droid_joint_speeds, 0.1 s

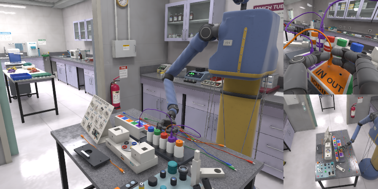R joints -1 46 -49 102 27 7 120, 687 -210 100, 89 44 -5, 45 -89 11, 3, tips 0 -13 158, 15 10 159, -15 14 160. Torso joints 918. Base. Camera 1671 472 690, -71 -65 -27, -67 74 -1

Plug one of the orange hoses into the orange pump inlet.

[0.02, -0.03, 0.00, -0.05, -0.01, 0.02, 0.00, 1.00, 0.000, 0.000, 0.000, 0.000, 0.000, 0.000, 0.000, 0.000, 0.000, -0.001, 0.000, 0.000, 0.00]
